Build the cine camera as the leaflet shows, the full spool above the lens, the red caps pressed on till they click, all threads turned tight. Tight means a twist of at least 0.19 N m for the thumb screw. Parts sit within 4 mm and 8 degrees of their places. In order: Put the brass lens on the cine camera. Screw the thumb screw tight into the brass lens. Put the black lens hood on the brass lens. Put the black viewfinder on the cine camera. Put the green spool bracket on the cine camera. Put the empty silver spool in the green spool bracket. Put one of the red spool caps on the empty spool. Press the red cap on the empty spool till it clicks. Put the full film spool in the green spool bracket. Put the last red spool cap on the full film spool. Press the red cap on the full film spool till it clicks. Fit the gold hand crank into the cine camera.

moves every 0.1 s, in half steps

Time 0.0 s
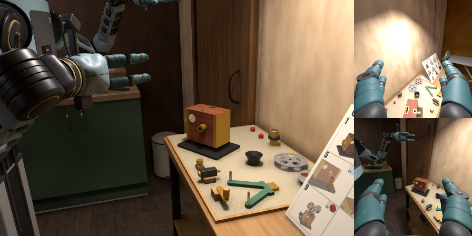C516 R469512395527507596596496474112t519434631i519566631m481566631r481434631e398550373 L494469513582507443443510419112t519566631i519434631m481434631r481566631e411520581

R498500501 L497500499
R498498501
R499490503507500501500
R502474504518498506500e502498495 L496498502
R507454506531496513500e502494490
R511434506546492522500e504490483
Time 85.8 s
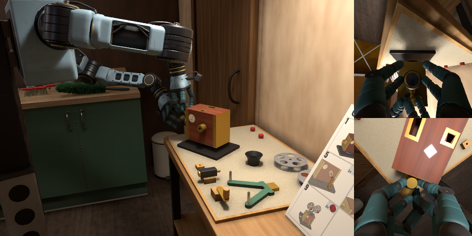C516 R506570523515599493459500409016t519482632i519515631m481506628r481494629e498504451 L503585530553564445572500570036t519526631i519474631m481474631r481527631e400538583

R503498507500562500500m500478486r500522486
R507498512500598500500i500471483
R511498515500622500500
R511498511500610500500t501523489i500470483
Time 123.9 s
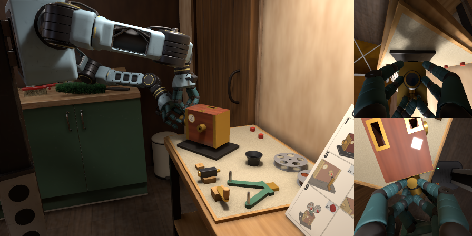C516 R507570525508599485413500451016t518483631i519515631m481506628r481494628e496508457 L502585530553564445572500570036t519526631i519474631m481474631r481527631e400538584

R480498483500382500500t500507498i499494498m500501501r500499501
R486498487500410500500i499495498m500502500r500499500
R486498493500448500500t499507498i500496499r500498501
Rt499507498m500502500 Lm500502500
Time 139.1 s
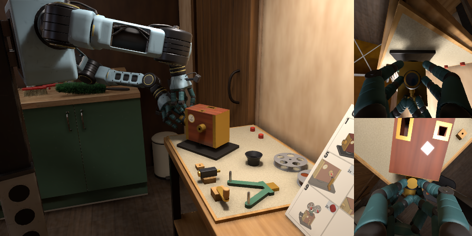C516 R506571524513599490438500422015t518483631i519514631m481505628r481495628e497507454 L502585530553564445572500570036t519526631i519474631m481474631r481527631e400538584

R509498511500610500500e491508541
R505498507500574500500
hold
R496498502500516500500
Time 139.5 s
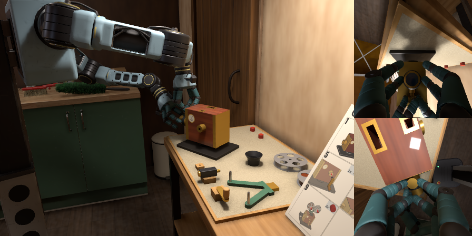C516 R508571525507599484410500457015t518484631i519515631m481505628r481495628e496508458 L502585530553564445572500570036t519526631i519474631m481474631r481527631e400538584

R496498500
hold
Rt501521491i499473486m500482490r500518489
Rt501516494i499480491m500489494r500512494
R493498499500496500500t501513495i499485493m500493496r500507496
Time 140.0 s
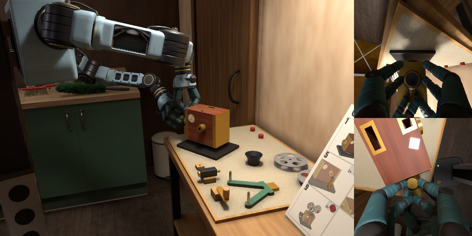C516 R508571525506599484408500460015t518483631i519515631m481505628r481495628e496508458 L502585530553564445572500570036t519526631i519474631m481474631r481527631e400538584

R489498494500462500500t501511496i499488495m500496498r500504498
R483498490500422500500t501509497i499491497m500498499r500502499 Lm500502500
R479498487502390499500t501508498i499493498m500500501r500501500
R480498483502382499500t500507498i499494498m500501500r500499500
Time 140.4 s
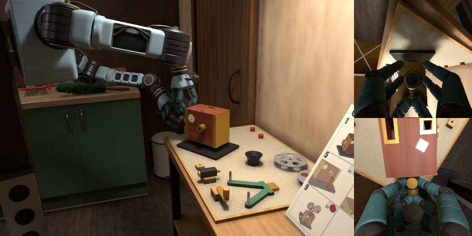C516 R506571524512599488432500427017t520482631i519515631m481507629r481493629e496507455 L502585530553564445572500570036t519526631i519474631m481473631r481527631e400538584

R486498487500410500500i499495498m500502500r500498500
Rt499507498i499496498m500502500r500498500
Rt499507498i499497499m500502501r500498501
Ri499497499
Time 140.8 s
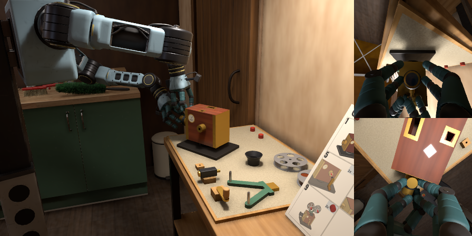C516 R505571523516599493457500410018t519482632i519516631m481509629r481491629e497506451 L502585530553564445572500570036t519526631i519474631m481473631r481527631e400538584

Rt499506498i499496499
Ri499496499m500501500 Lm500503499
Rt499511496i499489496m500494497r500506497
Rt499518493i499479491m500484492r500516492
R497498503500522500500t499525488i499469483m500475485r500525485
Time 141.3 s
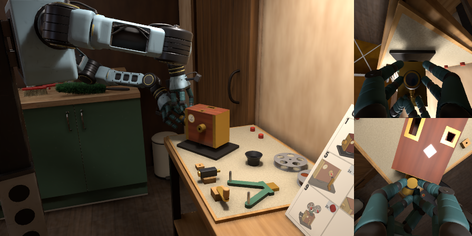C516 R505571523515599493458500409016t519483631i519515631m481506628r481494628e497506451 L502585530553564445572500570036t519526631i519474631m481474631r481527631e400538584

R499498509500562500500
R505498513500598500500m500479487e492508543
R509498516500622500500t500523489e489512546
R509498511500610500500e491508534
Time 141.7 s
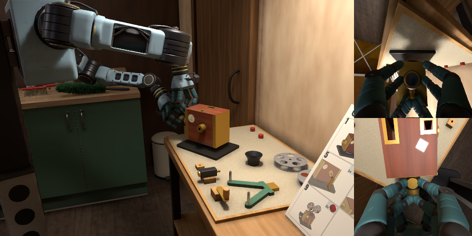C516 R507571525511599487425500433015t518484631i519515631m481505628r481495628e496507456 L502585530553564445572500570036t519526631i519474631m481474631r481527631e400538584

R503498507500574500500
R499498503500538500500
hold
Lm500503500
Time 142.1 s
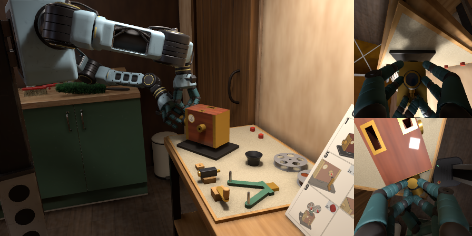C516 R508571525506599484409499459015t518484631i519515631m481505628r481495628e496508458 L502585530553564445572500570036t519526631i519474631m481474631r481527631e400538584

hold
Rt501520491i499473486m500482490r500518490
Rt501516494i499480491m500489494r500512494
R493498499500496500500t501513496i499484494m500493497r500507497
R487498495500462500500t501511496i499488495m500496498r500504498
R483498490502424499500t501509497i498491497m500499500r500502499
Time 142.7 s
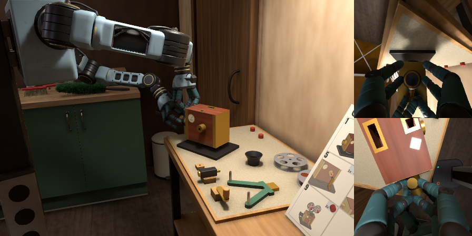C516 R507571525507599484411500455016t518483631i519515631m481506628r481494628e496508458 L502585530553564445572500570036t519526631i519474631m481474631r481527631e400538584

R479498485502392499500t501508497i498493497m500501500r500500499
R480498483500382500500t500507498i498494498r500499500
R483498485500410500500i498495499m500502501r500499501
R488498492t499507498i499496499r500498501
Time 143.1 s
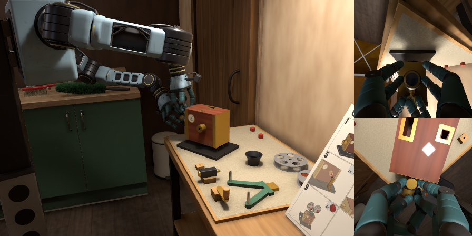C516 R506571523515599492450500414017t520482632i519515631m481507629r481492629e497506452 L502585530553564445572500570036t519526631i519474631m481474631r481527631e400538584

R490498498500478500500i499497499m500502501
Rt499507498i499497499
Ri499497499r500498500
Ri499497499m500502500
R496498500500506500500t499506498i499497499
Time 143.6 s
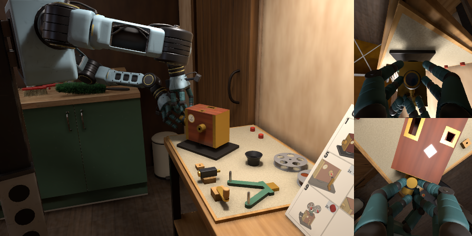C516 R505571523516599493458500409018t519482632i519515631m481509629r481490629e497506451 L502585530553564445572500570036t519526631i519474631m481474631r481527631e400538584

R496498502500512500500i499497499
R497498503500520500500
R497498503500522500500
R497498503500522500500
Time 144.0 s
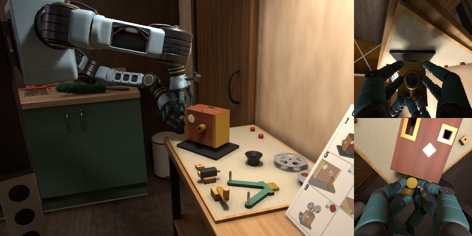C516 R505571523515599492452500413018t519482632i519516631m481511629r481490629e497506452 L502585530553564445572500570036t519526631i519474631m481474631r481527631e400538584

hold
hold
hold
hold
Rt500509497i500494498m500496499r500503499
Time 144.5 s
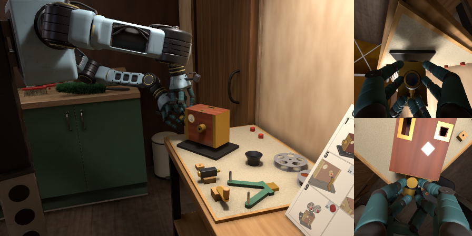C516 R505571524515599491447500415018t519482632i519516631m481511629r481490629e497507452 L502585530553564445572500570036t519526631i519474631m481474631r481527631e400538584

Rt500518493i500481492m500484493r500516493
Rt500527487i500467481m500471483r500528483
Rt500532482i500460473m500468477r500532477
R496498500m500470477
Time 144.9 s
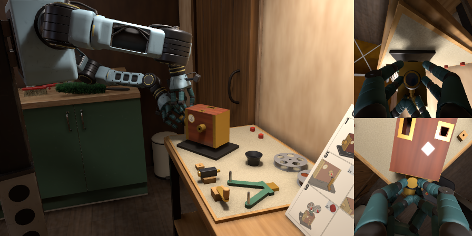C516 R506571524515599491447500415015t519484631i519514631m481505628r481495628e497507452 L502585530553564445572500570036t519526631i519474631m481474631r481527631e400538584

hold
Rt500530483
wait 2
R497498499500512500500
R498498501500522500500
R499498503500530500500e498498516
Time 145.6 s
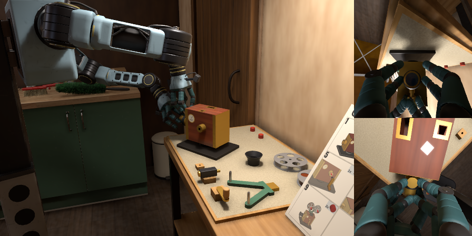C516 R506571524514599490442500419015t519484631i519514631m481505628r481495628e497507453 L502585530553564445572500570036t519526631i519474631m481474631r481527631e400538584

R499498503500532500500
R498498501500524500500
hold
hold
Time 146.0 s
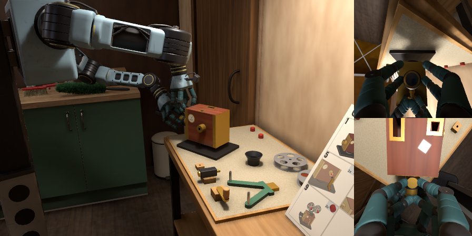C516 R506571524512599488433500425015t519484631i519514631m481505628r481495628e497506454 L502585530553564445572500570036t519526631i519474631m481474631r481527631e400538584

hold
hold
R497498499500508500500
R497498499500512500500
R497498499500512500500
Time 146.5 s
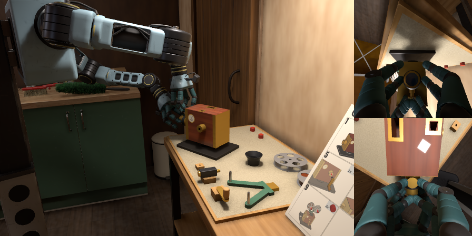C516 R506571524512599488431500428015t519484631i519514631m481505628r481495628e497506455 L502585530553564445572500570036t519526631i519474631m481474631r481527631e400538584

hold
hold
hold
R496498500500508500500
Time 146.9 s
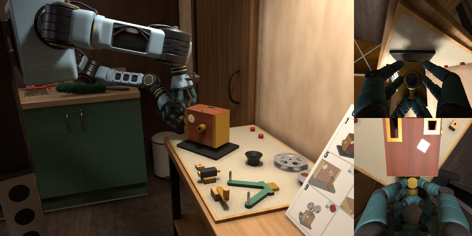C516 R506571524512599488430500429015t519484631i519514631m481505628r481495628e497507455 L502585530553564445572500570036t519526631i519474631m481474631r481527631e400538584

R497498499500512500500
R497498499500512500500
hold
Lm500504499
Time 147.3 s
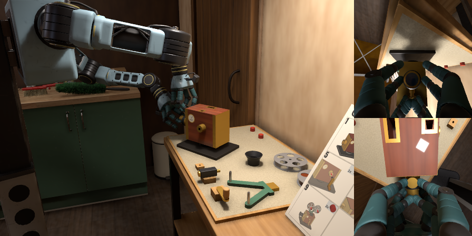C516 R506571525511599487427499432015t519484631i519514631m481505628r481495628e496507455 L502585530553564445572500570036t519526631i519474631m481474631r481527631e400538584

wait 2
R496498500500508500500
R497498499500512500500
R497498499500512500500
Lm500503500
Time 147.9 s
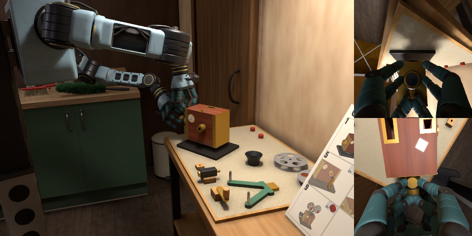C516 R506571525511599487425499434015t519484631i519514631m481505628r481495628e496507456 L502585530553564445572500570036t519526631i519474631m481474631r481527631e400538584

hold
hold
R497498499500508500500
R497498499500512500500
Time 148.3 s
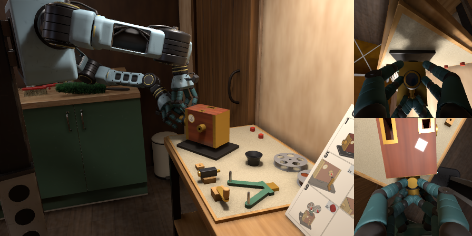C516 R507571525510599487423499436015t519484631i519514631m481505628r481495628e496507456 L502585530553564445572500570036t519526631i519474631m481474631r481527631e400538584

hold
hold
hold
hold
R497498499500508500500 Lm500503499
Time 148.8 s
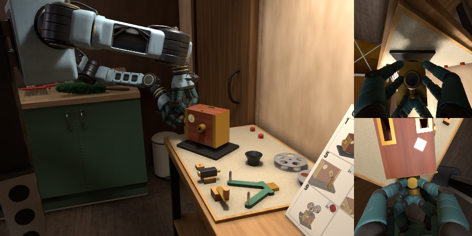C516 R507571525510599486421499438015t519484631i519514631m481505628r481495628e496507456 L502585530553564445572500570036t519526631i519474631m481474631r481527631e400538584

R497498499500512500500
R497498499500512500500
Ri501460472
hold
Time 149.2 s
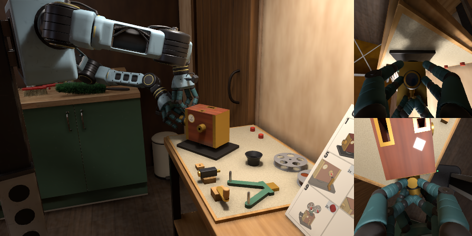C516 R507571525509599486419499442015t519484631i519514631m481505628r481495628e496507457 L502585530553564445572500570036t519526631i519474631m481474631r481527631e400538584

hold
R497498499500508500500
R497498499500512500500
R497498499500512500500
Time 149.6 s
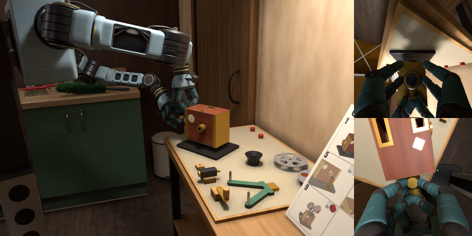C516 R507571525509599486417499444015t519484631i519514631m481505628r481495628e496507457 L502585530553564445572500570036t519526631i519474631m481474631r481527631e400538584

hold
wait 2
Rt500527485i501463475m500473480r500527480
R495498498499502498500t500522490i501470483m500480488r500520488
Rt500516494i501478490m500488494r500512494
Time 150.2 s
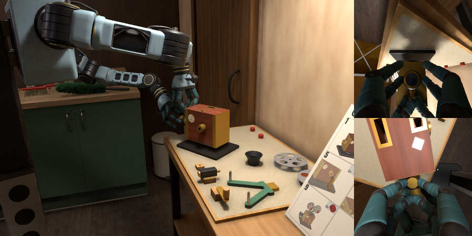C516 R507571525508599486416499446015t518484631i519515631m481505628r481495628e496507457 L502585530553564445572500570036t519526631i519474631m481474631r481527631e400538584

R495498498499498498500t500513496i501483493m500493497r500507497 Lm500502500
R492498497500478500500t500511497i501487495m500496498r500504498
R491498493500454500500t500509497i501490496m500498499r500502499 L497498497
R487498490502434499500t500508498i501492497m500500499r500501500
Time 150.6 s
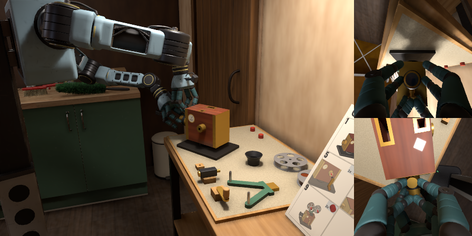C516 R507571525510599486422500438016t519483632i519515631m481506629r481494628e496507456 L502585530553564445572500570036t519526631i519474631m481474631r481527631e400538584

R486498488502430499500t500507498i501493497m500501500r500499500 L495498498
R490500491500446500500i501494498r500499501
Rt499507498i501495498m500501501r500498501
Rt499506498i501495499m500502501
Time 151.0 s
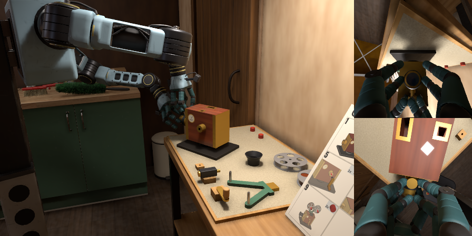C516 R506571523514599491444500417017t519482632i519515631m481508629r481492629e497506453 L502585530553564445572500570036t519526631i519474631m481475631r481527631e400538584

Ri501496499
R494498500i501496498r500498500
Ri501496498 Lm500501500
Rt499511496i501489496m500494498r500506498
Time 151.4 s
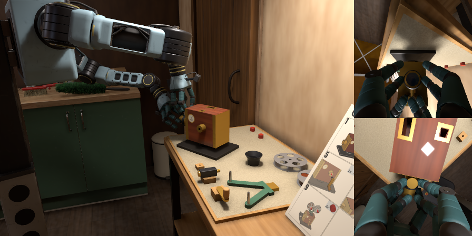C516 R506571523514598491447500415018t519482632i519516631m481509629r481490629e497506453 L502585530553564445572500570036t519526631i519474631m481474631r481527631e400538584

Rt499518493i501478491m500484492r500516492
R495498504501518502500t499525488i501469483m500475485r500525485 L497498499
R499498507501550502500i501469483 Lm500501500
R503498512500580500500i501470483 Lm500501500
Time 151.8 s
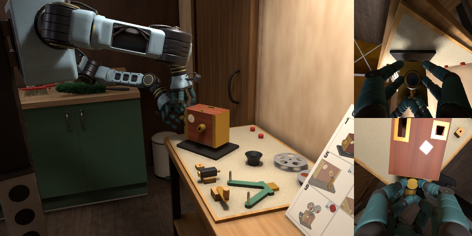C516 R506571524512599489436499423015t519484631i519514631m481505628r481495628e497507453 L502585530553564445572500570036t519526631i519474631m481474631r481527631e400538584

R507498512500600500500t500523489i501470483e492506538 Lm500501500
R505498513500590500500i501470483 Lm500499500
R501498508500562500500 Lm500499500
hold
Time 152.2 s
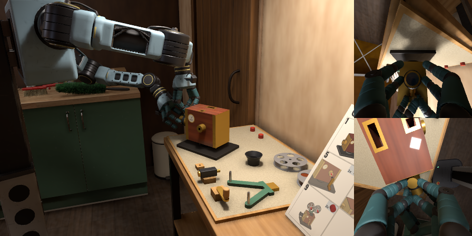C516 R507571525507599484410499457015t518484631i519515631m481505628r481495628e496508458 L502585530553564445572500570036t519526631i519474631m481474631r481527631e400538584

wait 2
R496498500 Lm500501500
Rt501520491i501473486m500482489r500518489
Rt501516494i501479491m500488494r500512494
R495498498500496500500t501513495i501484493m500493496r500507496
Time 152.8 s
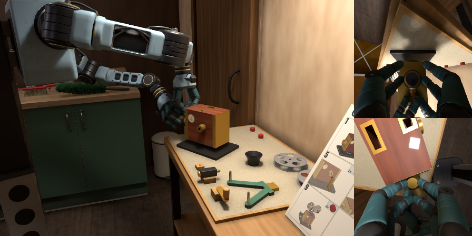C516 R508571525506599484409499459015t518484631i519515631m481505628r481494628e496508458 L502585530553564445572500570036t519526631i519474631m481474631r481527631e400538584

R489498494500462500500t501510497i501487495m500496498r500504498
R483498490502424499500t501509497i501490496m500498499r500502499
R480498484502392499500t501508498i501492497m500500499r500501500
R481498482502382499500t500507498i501493498m500501500r500499500
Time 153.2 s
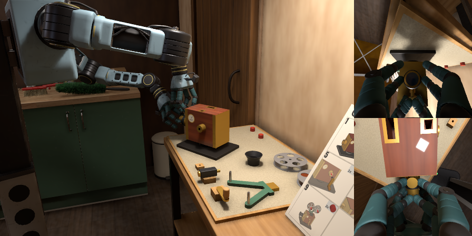C516 R506571524512599489432500426017t519482632i519515631m481507628r481493629e496507455 L502585530553564445572500570036t519526631i519474631m481473631r481527631e400538584

R486498487500410500500i501494498m500502501r500499501
Rt499507498i501495499r500498501
R492498497i501496499m500502501
R495498498500494500500t499506498r500498500
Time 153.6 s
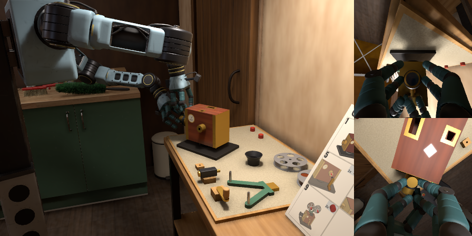C516 R505571523515599493458500409018t519482632i519516631m481509629r481492629e497506451 L502585530553564445572500570036t519526631i519474631m481474631r481527631e400538584

Ri501496498
Ri501496498
Ri501496498m500501500
Ri501496499
Rt500511496i501489497m500494498r500506498
R497500499t500518492i501479491m500484492r500516492
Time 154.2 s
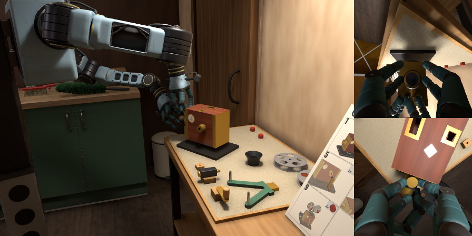C516 R505571523515599493459500409017t519482632i519515631m481509629r481491629e497506451 L502585530553564445572500570036t519526631i519474631m481473631r481527631e400538584

R501500502500524500500t500525488i501469483m500475485r500525485
R505498507500562500500i501470483
R509498511500600500500i501470483r500521487e493506540
R514498512498622501500i501470483
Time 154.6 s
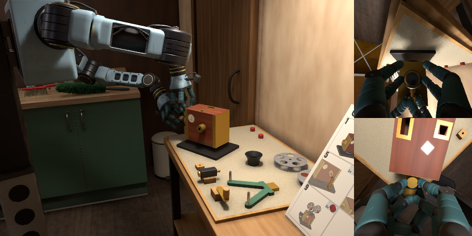C516 R506571524513599490438500421015t518484631i519515631m481505628r481495627e497507453 L502585530554564445572500570036t519526631i519474631m481473631r481527631e400538584

R513498510498610501500t500523489i501470483
R510498502497576499500
R507498495499540498500
R503498492
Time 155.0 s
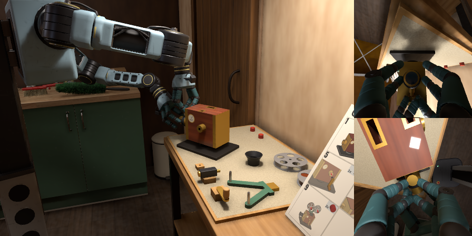C516 R507571526506599484410499457013t517485630i519514631m481505628r481495627e496508458 L502585531554564445572500570036t519526631i519474631m481474631r481527631e400538584

hold
hold
Rt502519492i500473486m500482490r500518490
R499498487500496500500t502514495i500480491m500488494r500511495
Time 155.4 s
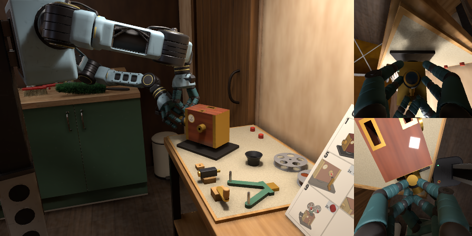C516 R507571527506599485409500459013t517485630i519514631m481505628r481495628e496508458 L502585530554564445572500570036t519526631i519474631m481474631r481527631e400538584

R494498485500462500500t502511496i500484493m500493496r500507497
R490498481500422500500t502509497i500488495m500496498r500504498
R485498476499392498500t502508497i499491496m500498499r500502499
R486498473499382498500t501507498i499492497m500499500r500500501
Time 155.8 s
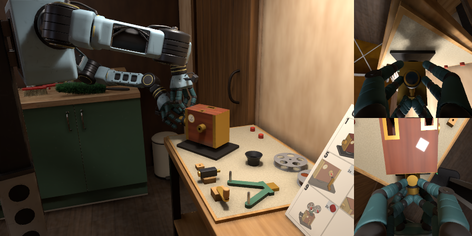C516 R505571525512599489433500426015t519483631i519515631m481507628r481494628e496507455 L502585530554564445572500570036t519526631i519474631m481474631r481527631e400538584

R491498478500412500500t500506498i499494498m500501500r500499500
R496500484500448500500i499495499m500501501r500498501
Rt500507498i499496499m500502500
R498500496t500507498i499496499m500502501r500498501 Lm500499500
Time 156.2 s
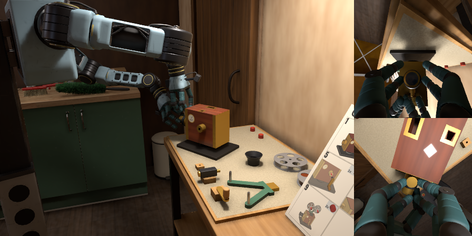C516 R505571523515599493458500409017t519482632i519515631m481508629r481492629e497506451 L502585530553564445572500570036t519526631i519474631m481474631r481527631e400538584

Ri499496499
Ri499497499
Rt499506498r500499500
Rt499512496i499490496m500494497r500506497
Rt499519493i500479491m500484492r500516492
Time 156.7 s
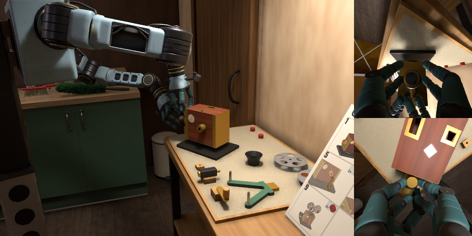C516 R505571523515599493459500409017t519482631i519515631m481507629r481493629e497506450 L502585530553564445572500570036t519526631i519474631m481473631r481527631e400538584

R503498501500524500500t500525488i500470484m500475485r500525485 Lm500501500
R505498507500562500500e496502528
R511498511500600500500i500470483e493506540
R514498512500622500500t500523489e491508545
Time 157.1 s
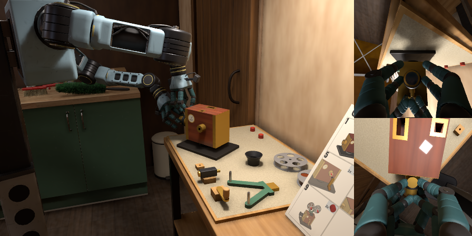C516 R506571524512599489432500427015t518484631i519515631m481505628r481495628e497506453 L502585530554564445572500570036t519526631i519474631m481473631r481527631e400539584

R513498510500610500500
R510498502499576498500
hold
hold
